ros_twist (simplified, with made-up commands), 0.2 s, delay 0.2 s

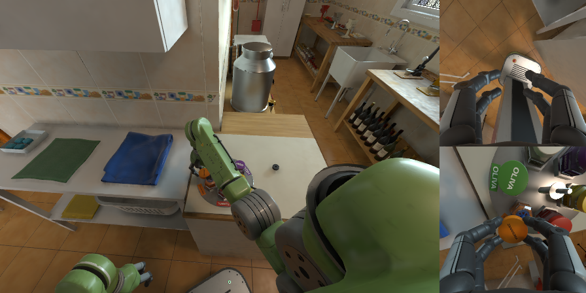R 503 -161 127, 0 0 -100, -73 -69 0, 32, tips 19 -23 146, 18 24 146, -18 25 146, -18 -24 146. L 240 187 76, 1 0 -100, 36 -93 0, 40, tips 18 28 147, 18 -28 146, -18 -28 146, -18 28 147. Base. Camera 97 -37 751, 61 -30 -73, -45 -89 0

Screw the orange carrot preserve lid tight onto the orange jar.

right_twist: {linear: {x: 0.005, y: 0.002, z: -0.002}, angular: {x: 0.00, y: 0.00, z: 0.00}}
right_gripper: {position: 0.017}
right_thumb: {thumb_x: 0.000, thumb_y: 0.000, thumb_z: 0.000}
right_index: {index_x: 0.000, index_y: 0.000, index_z: 0.000}
right_middle: {middle_x: 0.000, middle_y: 0.000, middle_z: 0.000}
right_ring: {ring_x: 0.000, ring_y: 0.000, ring_z: 0.000}
left_twist: {linear: {x: 0.005, y: 0.002, z: -0.002}, angular: {x: 0.00, y: 0.00, z: 0.00}}
left_gripper: {position: 0.040}
left_thumb: {thumb_x: 0.000, thumb_y: 0.000, thumb_z: 0.000}
left_index: {index_x: 0.000, index_y: 0.000, index_z: 0.000}
left_middle: {middle_x: 0.000, middle_y: 0.000, middle_z: 0.000}
left_ring: {ring_x: 0.000, ring_y: 0.000, ring_z: 0.000}
cmd_vel: {linear: {x: -0.002, y: -0.003}, angular: {z: 0.00}}
